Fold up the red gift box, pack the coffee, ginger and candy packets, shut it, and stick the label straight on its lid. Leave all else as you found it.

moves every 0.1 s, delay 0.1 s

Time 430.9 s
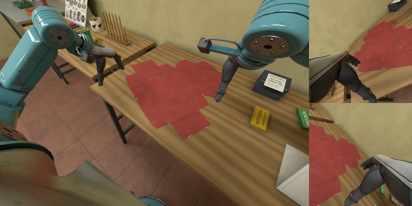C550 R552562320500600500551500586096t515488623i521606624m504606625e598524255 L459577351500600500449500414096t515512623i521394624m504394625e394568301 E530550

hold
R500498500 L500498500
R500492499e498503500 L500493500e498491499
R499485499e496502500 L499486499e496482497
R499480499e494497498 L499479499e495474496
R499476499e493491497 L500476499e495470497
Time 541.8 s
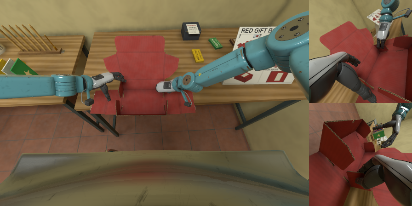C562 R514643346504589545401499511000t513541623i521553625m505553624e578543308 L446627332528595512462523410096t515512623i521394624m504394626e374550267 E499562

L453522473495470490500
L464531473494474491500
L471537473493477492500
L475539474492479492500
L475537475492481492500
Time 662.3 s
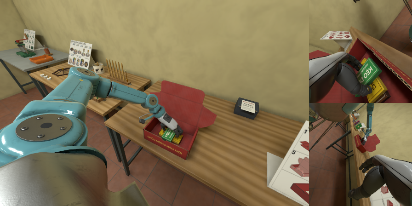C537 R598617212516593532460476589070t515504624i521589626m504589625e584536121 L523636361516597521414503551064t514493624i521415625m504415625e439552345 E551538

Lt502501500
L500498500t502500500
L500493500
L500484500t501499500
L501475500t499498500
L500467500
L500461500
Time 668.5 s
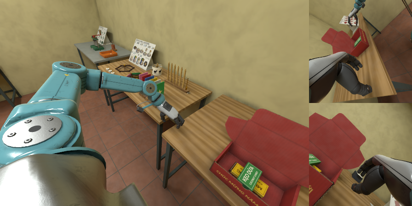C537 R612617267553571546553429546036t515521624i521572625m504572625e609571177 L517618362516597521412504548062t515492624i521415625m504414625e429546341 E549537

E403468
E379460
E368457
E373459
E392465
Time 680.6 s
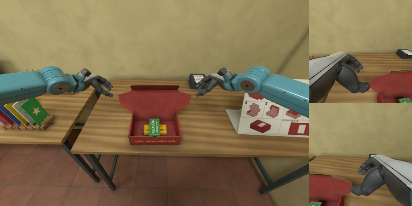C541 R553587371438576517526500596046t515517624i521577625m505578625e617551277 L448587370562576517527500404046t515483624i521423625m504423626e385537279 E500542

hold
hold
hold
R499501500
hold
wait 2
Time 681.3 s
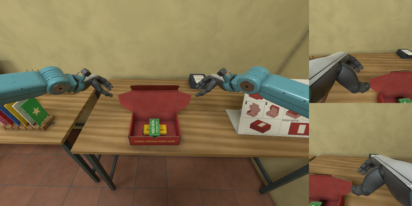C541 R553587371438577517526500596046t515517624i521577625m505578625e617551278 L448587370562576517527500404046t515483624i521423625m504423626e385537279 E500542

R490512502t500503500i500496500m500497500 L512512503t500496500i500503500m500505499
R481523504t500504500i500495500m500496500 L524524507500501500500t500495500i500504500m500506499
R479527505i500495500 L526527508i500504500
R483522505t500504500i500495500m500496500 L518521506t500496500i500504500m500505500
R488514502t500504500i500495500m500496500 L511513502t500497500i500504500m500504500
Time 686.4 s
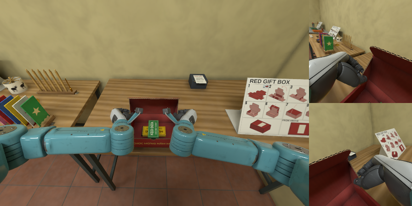C541 R527606347467558574590494544001t516536624i521556627m504550623e589585282 L473606348535559573588505454002t515464624i521444626m504450625e409573288 E500542

R497524486505496500500e502523477 L502524486506504501500m501500500e497526481
R498525488505494499500e506520476 L501525488505506501500e494523480
R500526490506492498500e510517475 L500525490505508501500e490520479
R500525492505490498500e512513476 L499524493505509502500e489516479
R499517496503492499500 L500517496503507501500
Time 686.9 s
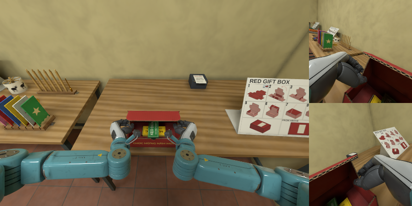C541 R528616341462550578585487550002t516535624i521556627m504550623e592594269 L472616341540550577584513448003t514465624i521444626m505450625e406585278 E500542

R498508499 Lt500490497i499510496m499500500
R497504500 L503504500499503500500
Ri500487495
Lt500491498m500503498
Rt499505499i500493498 Lt500493499i500509497m500503499
R498502501t499500500i499500500 L501502500t500494498i500508497m500502499e499503496
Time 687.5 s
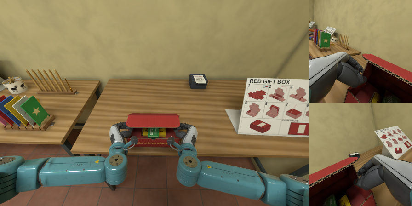C541 R528618340460549578584486552003t516535624i522556627m504550623e593595268 L472618341542549577583513446003t514465624i521444626m504450625e404585276 E500542

R500501501t500499500i499501500m500501500 L500501500t500494499i500507498m500501500e498504494
R501500502t500499500i499501500m500502500 L499501500t500495498e497504494
R502500500t500498499i499502499m500503500 L500501500t500495499i499506498m501500500e497504494
R502499497498498499500t500497499i499502499m500504500 L499501500e498504494
R503498491497496498500t499492500i499511499m500511501 Lt500496499e499503495
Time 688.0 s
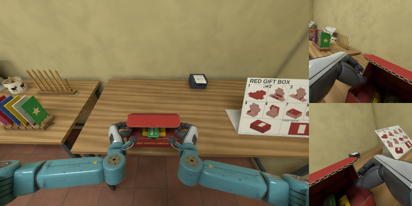C541 R529617340459550576583487554009t516532624i520560627m504552623e595594267 L471617341542549576583513445003t515465625i521444626m504450625e403588273 E500542

R503497485496495498500t499488500i500515498m500514501
R511495485493491496500t499484501i501519498m500518502 Li500505499
R524493491488483492500t500482500i501516499m500519501
R529482498484477487500t500481500i501515500m500517501
R522466503482474484500t500482500i501514501m500519501e542439508
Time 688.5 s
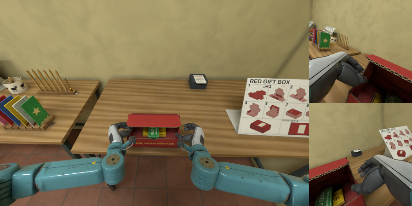C541 R537614334451567556567488573054t515511625i521582625m504577625e611582265 L470617341542550576582513445003t515465625i521445626m505450625e403588272 E500542

R510453506481473481500t500489499m500515500e527437518 Lt500496499m499500500
R504446508480472479500t500496500e513440524
R488449504486472478500e495454531 Lt500497499m500501500
R464458498498475477500t500501500e476474540
R445470494509478477500e456487547
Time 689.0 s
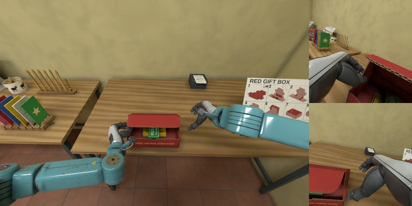C541 R533591334465592516522491597076t515501625i521592626m504592625e614557279 L470617341542550576582513445003t516465624i521445626m504450625e403588272 E500542

R435479493514481479500e445490548
R434488498514486485500
R436499505511492492500
R437506510509496497500
R438509512509497499500e442507516
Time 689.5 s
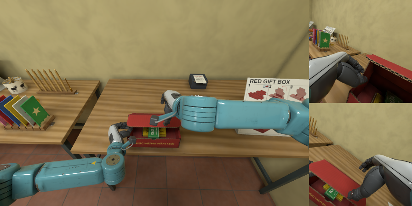C541 R504585334483594529497470595076t515502624i521592626m504592625e583556298 L471617341542550575582513445003t516466624i521445626m504451625e403588272 E500542

R447512509507498500500e452507509
R464518502505498501500e468510503
R482518498
R494510499
R499503500
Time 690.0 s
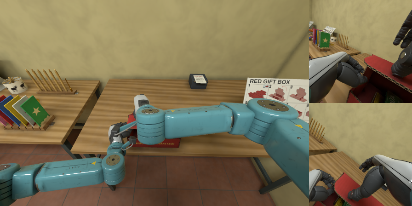C541 R484592337483591537493461592075t514502624i521592626m504592625e568560300 L471618341542550575582513445003t516466624i521445626m504451625e403588272 E500542

Rt501499500
R500501500
hold
hold
L501500501t500498500i500502499m500499500
Rt502499500 L501500502500501500500t501500500i500500501m500501500e501503496
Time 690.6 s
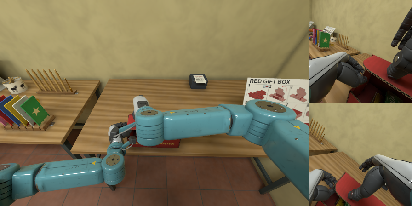C541 R484592337482591537493462592075t515502624i521592626m504592625e568560300 L471618341543550575582513445004t515466625i521445626m504450625e403588272 E500542

L502499502t500501500i500499500m500499500e500505494
Rt501498500 L501499501500501501500t500502500i500498500m500498500e500504495
L500499497499503501500t500502500i500497500m500497500e496501496
L499498493498504501500t500503500i500497500m500496500e492497496
L495496487496506502500t500508499i500489499m500487500
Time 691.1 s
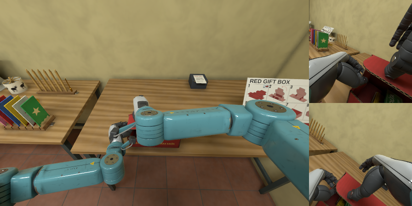C541 R484592337482591537493462592076t516501624i521592626m504592625e568560300 L471617339545552572579513441010t516469625i521441626m504447625e402589270 E500542

L490494485494509504500t500512500i500486499m500482501
L479494491490516508500t500516500i500483499m500479500
L470494501486523512500t500518500i500484500m500480500
L475496517486530516500t500512500i500489500
Rt499499500 L486499529488535517500t500505500m500492500e478449509
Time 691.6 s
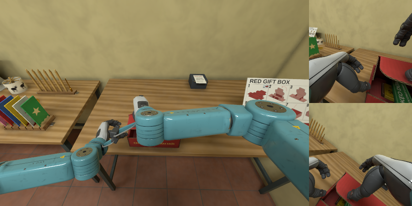C541 R484592337482591537493462592076t516501624i521592626m504592625e568560300 L462616338554572545554512417053t515489625i521420626m504421625e384572266 E500542

Rt499500500 L492500535489536516500
L493499536490534515500
L495498532493529512500t500499500
L499497526497523510500
L501500521498519509500
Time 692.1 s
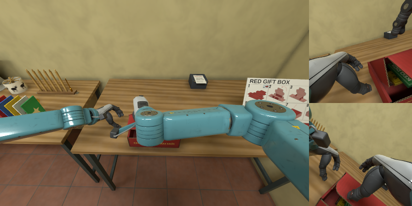C541 R484593337482591537494462592077t516501625i521592626m504592625e568560300 L459616352547588504500505400056t515489625i522418626m504418625e386552278 E500542

L502501519498518509500
L505502521501520509500e525482525
L513504523505523510500e527500522
Rt499501499 L519507523508526510500e527520518
L523511524510528510500e532531516
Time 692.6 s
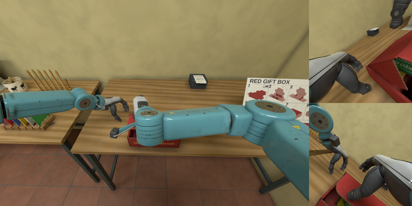C541 R484592337482591537494462592076t515501624i521592626m504592625e568560300 L463618363531595494461506408056t515489625i522418626m504418625e398548290 E500542

L524515525511529511500e541534517
Rt499500500 L519522518508523509500e539530513
L510531506504511504500e525525505
L503528497
L503516491
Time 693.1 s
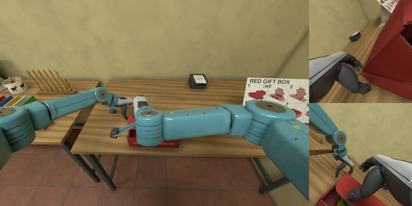C541 R484593337482591537494462592076t514502624i521592626m504592625e568560300 L470631369519598496434510425056t515489625i522418626m504418625e413562295 E500542

L504507491
Rt500500501
hold
Rt501499501
Rt501499500
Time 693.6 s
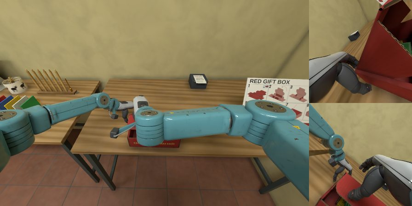C541 R484592337482591537494462592075t514502625i521592626m504592625e568560300 L471632367519598497435510425056t515489625i521418626m504418625e412562294 E500542

R500503501t501501500i500498500m500497500
R501512503501501500500t501507499i500493499m500491500 L500500500500501500500
R501522506t501510500i500490500m500488500 L501500501
R501526508500502500500t500510500i500489500m500489500
R501526509500502500500t500505500i500495500m500495500 L502500501500501500500
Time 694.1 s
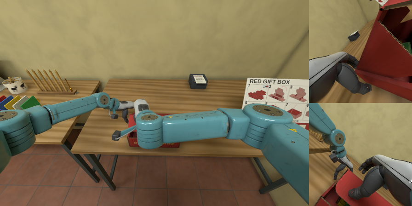C541 R485601339483591537495462592058t515508625i521581626m504580625e568564299 L471632368519598496434510426056t515489625i521417626m504418625e412563294 E500542

R501521509i500496500m500497500e498507498 L501500501
R501517511t500504500
R501513512499500500500t500505500 Li499501499
R501513512497500500500t500501500
R500511512494499499500t500506500i500496500m500498500
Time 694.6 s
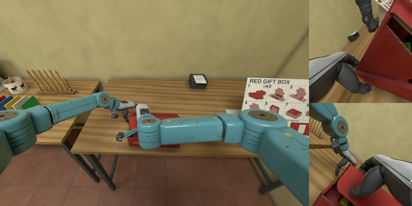C541 R485608344483592535496464593054t516510624i521579626m504578625e567566298 L472632368519598496433510426056t515489625i520418625m504418625e413563294 E500542

R500511512493499499500
R501512507 Li501501500
R501514500500500500500
R501515496503500500500 Li501502501
R501517495506501501500
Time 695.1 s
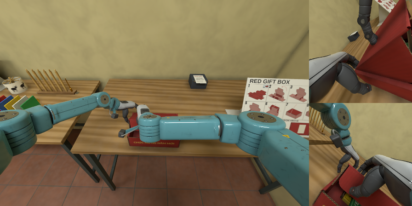C541 R485614345483593532494467594052t516510625i521576625m504578625e567568298 L472632368519598496434510426057t515489625i521417625m504418625e413563294 E500542

R501518493508502501500e499512495
R501517492508502501500 Li501503500
R501511495505501500500
Rm500496499
hold
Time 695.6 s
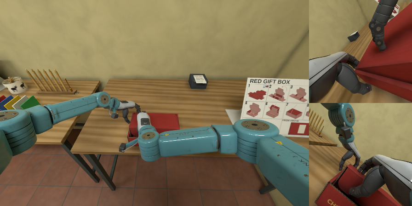C541 R485618343483589542496457590054t516510625i522577626m504580625e566573295 L472631368519598497434510426056t515489625i521417625m504418625e413563294 E500542

hold
R501503498497501498500t500504500i499499500m500496500 Li501503500
R501503495495503497500t500501500i500499500m500499500
R501503493494504496500t500499500i500501500m500501500
R501503492493503496500t500499500
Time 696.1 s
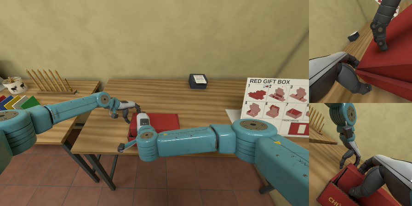C541 R485619340488592537498462593061t515506625i522580626m505584626e564573296 L472632368519598496433510426056t515489625i522418626m504418625e413563294 E500542

R501502492493503495500t501500500i500501500m500500499 Li500502500
R501502492493503495500t500501500m500499500
R500504493492502497500t500496500i499506500m500504500 Li499499500
R500506493490500499500t500490500i499514499m500510500 Li499498500
R500508494489500500500t499492500i499516499m499511500
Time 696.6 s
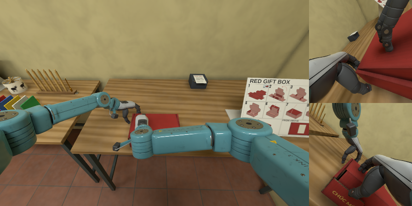C541 R485620336494597525498475597076t516501625i521591626m504592625e562572296 L472632368519598496433510426056t515489625i521419626m504418625e413563294 E500542

R500508495489500500500t500496500m499509500
R500509497491500500500i500502500m499505500
R500509499494499500500t500501500i500497501
R501510500495499500500m500501500
R501510500495500500500i500497500m501499500e499499500 L500500501
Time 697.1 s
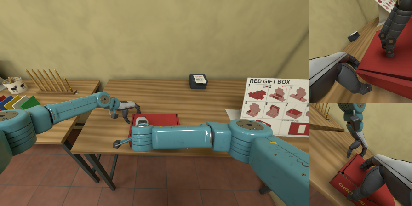C541 R485624335494599514497486599083t515499625i521596626m503599625e562573296 L472632368519598496433510426056t515489625i521418626m504418625e413563294 E500542

Rm501498500 L498498506
R500503500m500497501 L496494510
R500494500m500496501 L495483513
R500484500m500495501 L494471514
R500474500 L494464514
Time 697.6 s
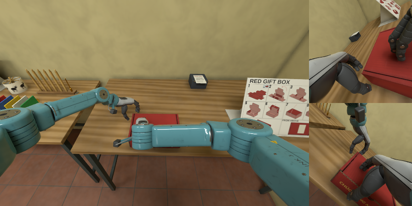C541 R486621335494599511498489599080t515499625i521594625m504595625e562571296 L469623373519598496433510426056t515489625i521418626m504418625e415560296 E500542

R500473499 L494464512
R500481500 L497477508
L499491503
hold
hold
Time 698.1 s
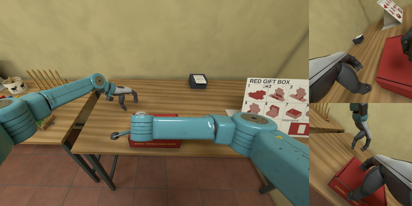C541 R486615335494599511498489599080t515499625i521594625m504594625e562569298 L468615376519598496433510426056t515489625i521418626m504418625e415556297 E500542

hold
Ri500501500m500499500
Rt500497500i499504500m500486497
Rt500493500i497508500m500462481
Rt500490499i495509499m501455463
Rt500492498i495507498m502467457
Rm502485471
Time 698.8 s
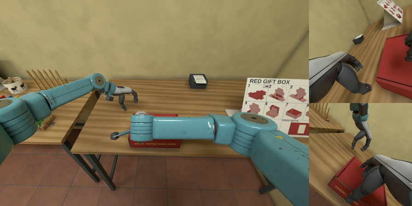C541 R486615335494599511498489599071t515490624i517604624m505548591e562568298 L468615376519598496433510426056t515489625i521418626m504418625e415556297 E500542

hold
Rm500498493
Rt500499500m500499495
hold
hold
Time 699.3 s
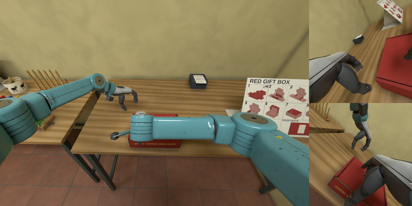C541 R486615335494599511498489599070t515488623i515602625m506543575e562568298 L468615376519598496433510426056t515489625i521418626m504418625e415556297 E500542

hold
R521498509505501499500t500510502i500495501e517495501
R541496519511502497500t500516502i500490501e535493500
R552494523513502497500t500516501i500490500e543494497
R552495522513502497500t500511500e542495494
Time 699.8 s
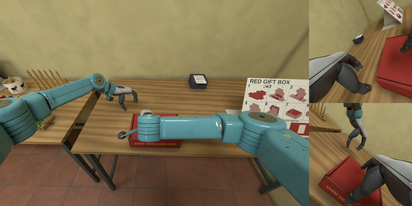C541 R499613341497597523499477597051t515501625i515592627m506543575e574566297 L468615376519598496433510426056t515489625i521418626m504418625e415556297 E500542

R551495522513502497500t500509500i500494499e541495491
R551495522513502497500t500512500i500490500e539495489
R551495523513503497500t500512500i500488500e537495487
R551495523514503497500t500509500i500489500e535495486
R551496523514502497500t500508500i500489500e533496484
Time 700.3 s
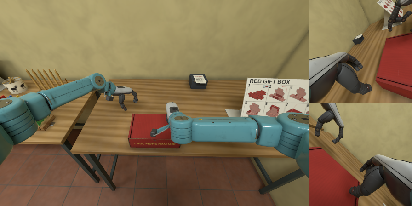C541 R523610353503590543501457590031t515515625i515580626m506543575e594564291 L468615376519598496433510426056t515489625i521418626m504418625e415556297 E500542

R551496523513502497500t500504499i500494499m500500499e531497483
R552496522513503497500t500498500i500498500e528497483
R551495522514503497500t500502500i500498500e525498483
R551495523514502497500t500507499i500492499m500500499e522499483
R551496523513502497500t500502500i500498500m500500501e518499484
